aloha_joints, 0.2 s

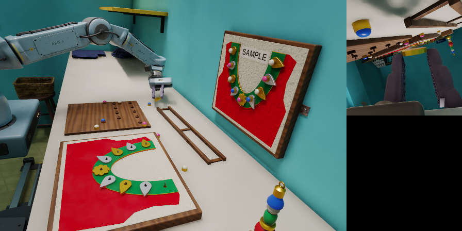R joints -22 69 -4 54 -77 118 -72, 655 90 54, -25 -78 -58, 90 -40 15, 25. Torso joints 481. Base. Camera 370 -805 385, 36 84 -41, 93 -36 8
[-0.386, 1.196, -0.071, 0.940, -1.340, 2.053, -1.264, 0.35, 0.481, 0.000, 0.000, 0.000]

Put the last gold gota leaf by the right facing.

[-0.426, 1.118, -0.122, 1.102, -1.222, 1.961, -0.882, 0.22, 0.481, 0.000, 0.000, 0.000]
